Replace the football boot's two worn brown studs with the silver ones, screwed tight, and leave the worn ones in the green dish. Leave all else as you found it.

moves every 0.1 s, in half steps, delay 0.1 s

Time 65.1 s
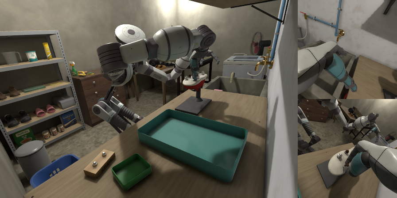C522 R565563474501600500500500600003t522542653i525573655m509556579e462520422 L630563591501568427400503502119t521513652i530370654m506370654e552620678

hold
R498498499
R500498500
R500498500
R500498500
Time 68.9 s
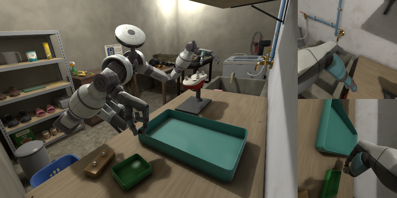C522 R480593379507575434598506516003t522541653i525573655m509556579e369613450 L630563591501568426400503502119t521513652i530370654m506370654e552621678

R455540446489524491500
R468530460492516493500
R483516478495508497500
R494506490497504498500
hold
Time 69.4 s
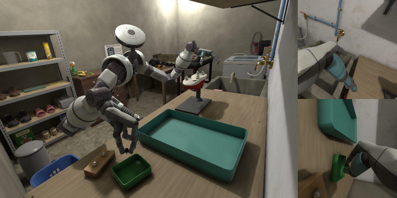C522 R471601368501570429600500501003t522541653i525573655m509556579e367619457 L630563591501568427400503502119t521513652i530370654m506370654e552621678

R500502500
hold
hold
hold
R507510472
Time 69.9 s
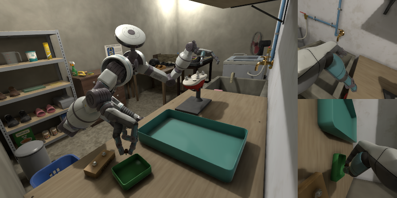C522 R470601368500570428600500500003t522541653i525573655m509556579e367620457 L630563591501568427400503502119t521513652i530370654m506370654e552620678

R513522443
R515540427
R513548434
R508550458
R503544483t501507498i500493498
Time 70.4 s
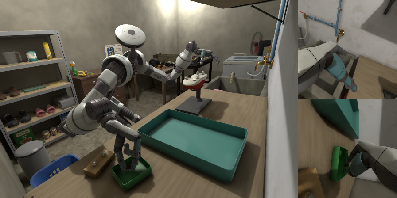C522 R473609354500570429600500500003t522541653i525573655m509556579e370618453 L630563590501568427400503502119t521513652i530370654m506370654e552620678

R499528497t500502499i500497499
Rt500499500i500501500
hold
Ri500501500
Rt500499500i500501500
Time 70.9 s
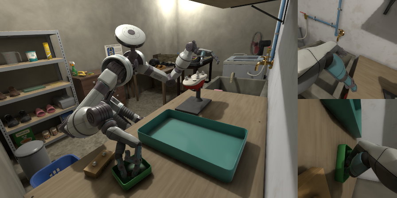C522 R473614353500570428600500500005t521540653i524575655m509556579e370620455 L630563591501568427400503502119t521513652i530370654m506370654e552620678

Rt500497500i500503500
Rt500495500i499506500m500499503
Rt500497500i499506500m500497505
Rm500499508
Ri500500499m500500505
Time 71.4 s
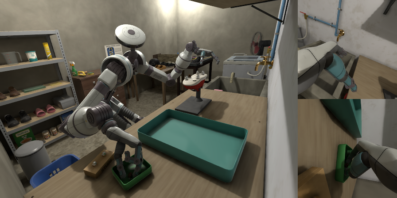C522 R473614353500570428600500500011t521536653i523581655m509553584e370620455 L630563591501568427400503502119t521513652i530370654m506370654e552620678

Ri500499500m500500503
Rm500500503
hold
Rm500500503
Rt500501500m500500503
hold
R500498500m500501502
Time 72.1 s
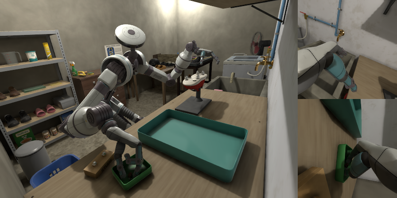C522 R473614353500570428600500500010t521536653i523580655m509553591e370620455 L630563591501568427400503502119t521513652i530370654m506370654e552620678

R500486500506506497500m500501502
R500472500511514493500
R498456499515522490500
R495450501519526488500
R490444506521526487500
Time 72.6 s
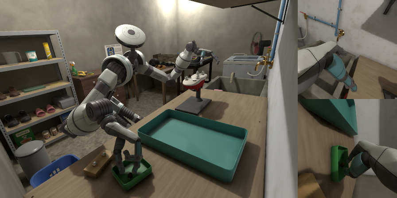C522 R473608353497575434599495489010t521536653i523580655m509554593e372619452 L630563591501568427400503502119t521513652i530370654m506370654e552620678

R482448508522528485500t500499500i500501500
R471454513522528485500
R464464518521528487500
R457476521521528487500
R455482522521528487500
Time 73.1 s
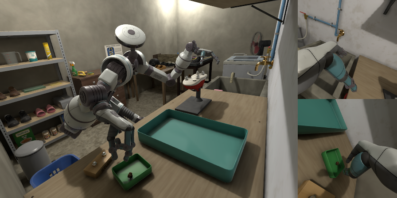C522 R465596358493588454591487461012t521536653i523581655m509554593e376617448 L630563591501568426400503502119t521513652i530370654m506370654e552620678

R452488523521528487500
R452492523521528487500
R451494525522528485500
R451494525522528485500
R451496525521528487500
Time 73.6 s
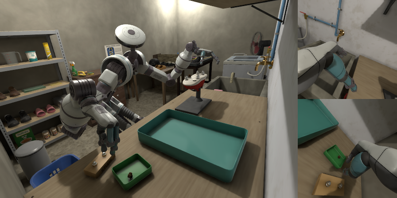C522 R452594365496596473576486437012t521536653i523581655m509554593e376622451 L630563591501568426400503502119t521513652i530370654m506370654e552621678

R450498522521528487500
R450498522521528487500
R455498522520526489500
R464500518517520491500
R474500513513516494500
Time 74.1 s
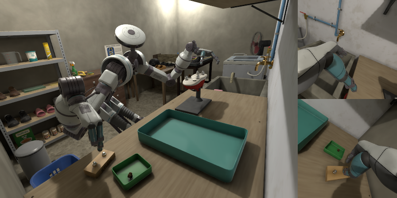C522 R442594371502599490559490420012t521536653i523581655m509554593e376625454 L630563591501568426400503502119t521513652i530370654m506370654e552621678

R484500507
R494500503503504499500
hold
R500500500
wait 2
R508516507
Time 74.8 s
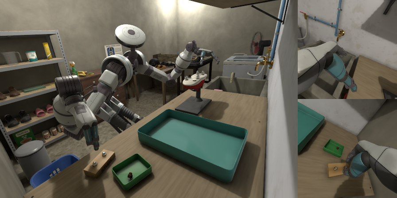C522 R439594372504600494554493416012t521536653i523581655m509554593e376626455 L630563591501568427400503502119t521513652i530370654m506370654e552620678

R516534512
R520546514500502500500
R520544514
R516538512
R513528510
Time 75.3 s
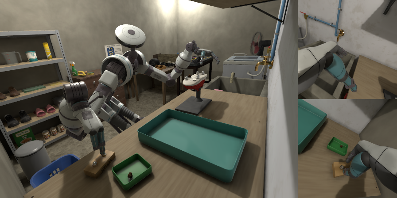C522 R443604376504600494554493416012t521536653i523581655m509554593e376631461 L630563591501568427400503502119t521513652i530370654m506370654e552620678

R508516507
R503506502
hold
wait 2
R500504500
R500510500
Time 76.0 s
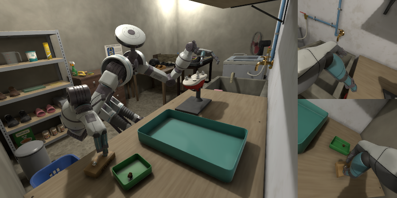C522 R444606376504600494554493416012t521536653i523581655m509554593e376632462 L630563591501568427400503502119t521513652i530370654m506370654e552620678

R500512500
R500512500
R500512500
R500500500
hold
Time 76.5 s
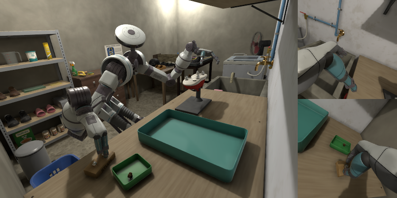C522 R444608376504600494554493416011t521536653i523581655m509554593e375633463 L630563591501568426400503502119t521513652i530370654m506370654e552620678

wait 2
Rt500499500
hold
Rt500501500i500498500
R498498499t500502499i500497499
Rt501506499i501494499m500500497
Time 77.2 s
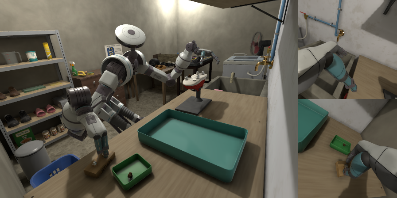C522 R444608376504600494554493416012t521536653i523581655m509554593e375633463 L630563591501568427400503502119t521513652i530370654m506370654e552620678

R499496497t501508498i501492498m500499496
Rt500498501i500501501m500500499
Rt499499501i499501501m500500502
Rt500498501
Rt500499500
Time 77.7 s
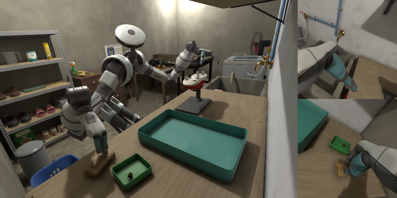C522 R444607376504600494554493416006t521539653i524577655m509554591e375633462 L630563591501568427400503502119t521513652i530370654m506370654e552620678

Rt500501500i500498500
Rt500505499i501494499m500500499
Rt500502500i500498500m500500501
Rt500504500i501496500
Ri501496501
Rt500503500i501495500
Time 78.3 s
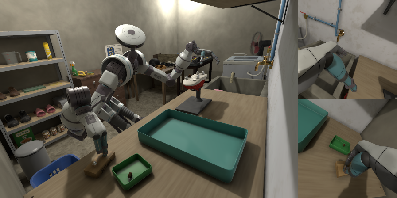C522 R444607376504600494554493416001t522542653i524573655m509554593e375633462 L630563591501568427400503502119t521513652i530370654m506370654e552620678

Rt499500500i500498499
Rt500504499i500496498m500500498
Rt501508498i501493497m500499496
hold
Rt501508498i501492498m500500496
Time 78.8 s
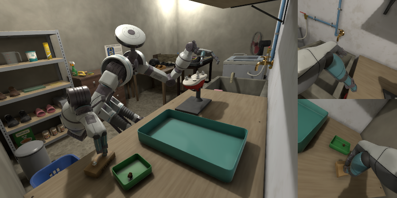C522 R444607376504600494554493416000t521543653i524570655m509554591e375633462 L630563591501568427400503502119t521513652i530370654m506370654e552620678

Rm500500496
R500498500m500500496
R500496500m500500496
R500496500
R500496500m500500496
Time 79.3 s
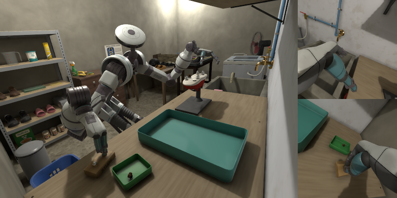C522 R444607376504600494554493416000t521544653i524569655m509554585e375633462 L630563591501568427400503502119t521513652i530370654m506370654e552620678

hold
Rm500500497
Rm500501497
hold
R500498500
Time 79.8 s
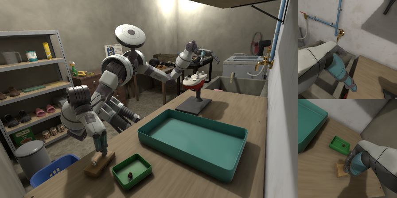C522 R444606376504600494554493416000t521543653i524569655m509554580e376632462 L630563591501568427400503502119t521513652i530370654m506370654e552620678

R500494500
R500480500
R502466501500498500500
R513448510500494500500
R526436522502490501500e483448462
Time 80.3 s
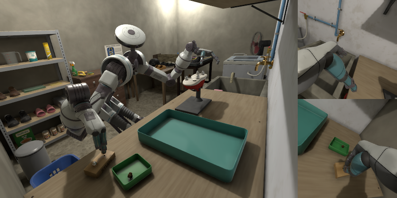C522 R444601376504600494554493416000t521543653i524569655m509555579e376629458 L630563591501568427400503502119t521513652i530370654m506370654e552620678

R549434538500488500500e478440462
R568446554500488500500e485446466
R579458563500488500500e486448469
R583464567503488499500e494450466
R583466567503486499500
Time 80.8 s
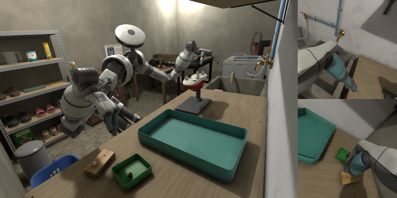C522 R457588386504600494562493422000t521543653i524569655m509555579e372617451 L630563591501568427400503502119t521513652i530370654m506370654e552620678

R583466567501486498500
R584466566501488498500
R584464566501488498500
R583464567501486498500
R582464566501486498500
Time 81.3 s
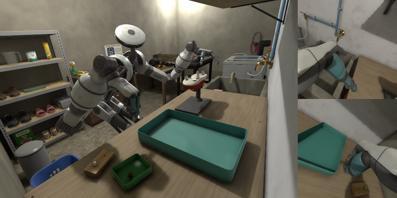C522 R479579404505600495570493429000t521543653i524569655m509555579e378606440 L630563591501568427400503502119t521513652i530370654m506370654e552620678

R582464566501486498500
R584464566501488498500
R583464567501488498500
R583464567501486498500
R582464566503486499500
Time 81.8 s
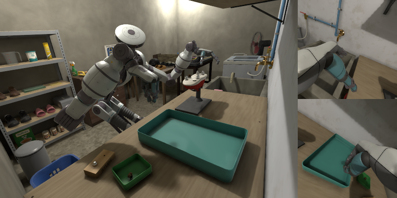C522 R502569423505600495578493438000t521543653i524569655m509555579e392586425 L630563591501568427400503502119t521513652i530370654m506370654e552620678

R583464565503486499500
R584464566501486498500
R583464567501486498500
R583462567501488498500
R584462566501488498500
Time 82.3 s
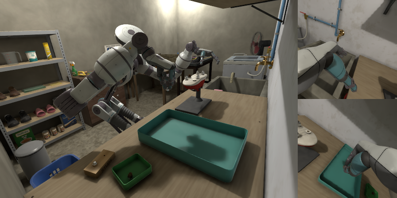C522 R521561438505600497585494447000t521543653i524569655m509555579e403565418 L630563591501568427400503502119t521513652i530370654m506370654e552620678

R584464566501486498500
R583464567499486497500
R583466567500486496500
R585468568502486497500
R584476566501488498500t502508498i501494498m500501500e574412513
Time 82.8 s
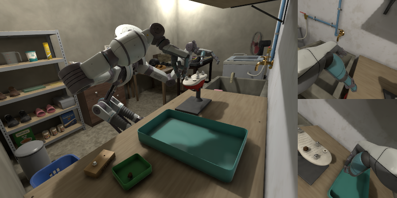C522 R545551457506600497591494458000t521543653i524569655m509555579e423529416 L630563591501568427400503502119t521513652i530370654m506370654e552620678

R583486565501488498500
R570498555501490498500
R553508540501492498500
R531510523502494497500
R514506508
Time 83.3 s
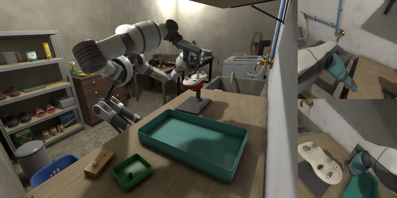C522 R562550471505600497594494466000t522544653i524570655m509556579e438515420 L630563591501568427400503502119t521513652i530370654m506370654e552620678

hold
R502498501
hold
R502500501
hold
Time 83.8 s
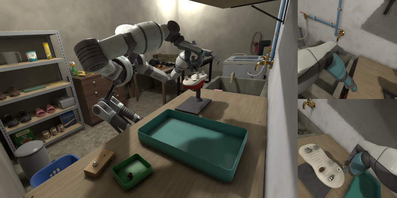C522 R563550472507600498594493467000t522544653i524570655m509556579e438515420 L630563591501568427400503502119t521513652i530370654m506370654e552621678

hold
R500520507
R503538515
R505544515
R505534507
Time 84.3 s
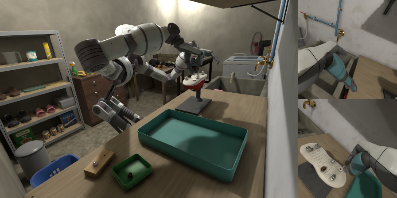C522 R563554473507600498594493467000t522544653i524570655m509556579e438516420 L630563591501568427400503502119t521513652i530370654m506370654e552621678

R501522503
hold
hold
R500500500
hold
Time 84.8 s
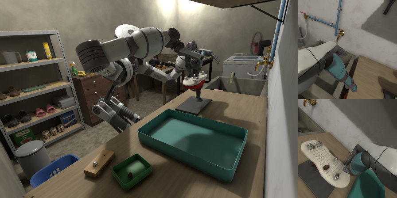C522 R564559474507600498594493467000t522544653i524570655m509556579e439517420 L630563591501568427400503502119t521513652i530370654m506370654e552621678

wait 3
R500502500
hold
hold
R500502500
R500504500
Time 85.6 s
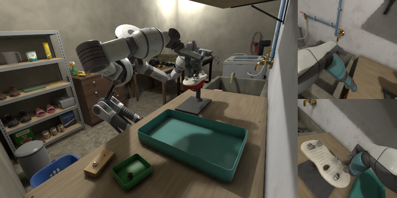C522 R564559474507600498594493467000t522544653i524570655m509556579e439517420 L630563591501568427400503502119t521513652i530370654m506370654e552621678

hold
R500502500
R500500500
hold
hold
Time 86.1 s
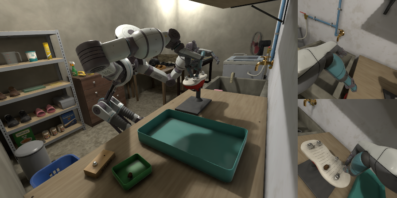C522 R564560474507600498594493467000t522544653i524570655m509556579e439517420 L630563591501568427400503502119t521513652i530370654m506370654e552621678

hold
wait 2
R500502500
R501504498
hold
R504504498
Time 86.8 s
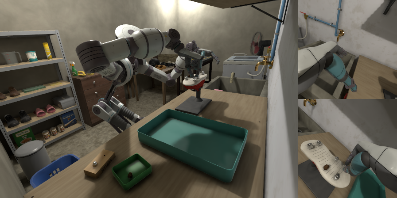C522 R564560474507600498594493467000t522544653i524570655m509556579e439517420 L630563591501568427400503502119t521513652i530370654m506370654e552621678

hold
R505502499
R503500499
R503494499t500508498
Rt500509497
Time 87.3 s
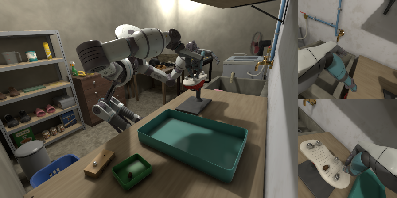C522 R564560474507600498594493467000t522543653i524569655m509556579e439517420 L630563591501568427400503502119t521513652i530370654m506370654e552621678

R504496500t500510497i501494498
Rt501507498i500498500m500500501
R503502499m500500502
Rt501503499i500498499m500499503
hold
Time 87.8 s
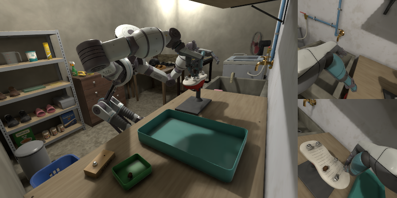C522 R565559474507600498594493467000t521547652i525565654m509556580e440516420 L630563591501568426400503502119t521513652i530370654m506370654e552621678

R500500500t501504499
Ri500498500m500500501
Rt501505499i501497500
Rt501505499i501496499m500500499
R500500500i501495498m500501498
